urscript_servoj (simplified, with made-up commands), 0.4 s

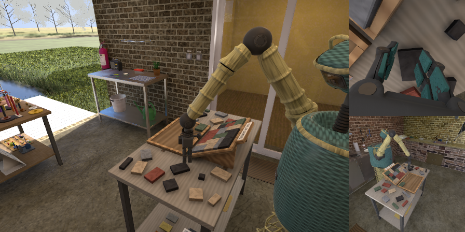R joints 147 -5 17 115 -10 -33 1, 645 -46 76, 0 0 -100, -42 91 -1, 46. Torso joints 566. Base. Camera 319 775 756, 40 -81 -43, -90 -43 -1
servoj([2.5726, -0.0895, 0.3027, 2.0041, -0.1752, -0.5724, 0.0222])
rq_move(150)
set_torso([0.566])
set_base([0.000, 0.000, 0.0000])

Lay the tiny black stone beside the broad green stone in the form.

servoj([2.6572, -0.1874, 0.3760, 2.1489, -0.0322, -0.4788, 0.2185])
set_base([0.000, 0.000, 0.0003])
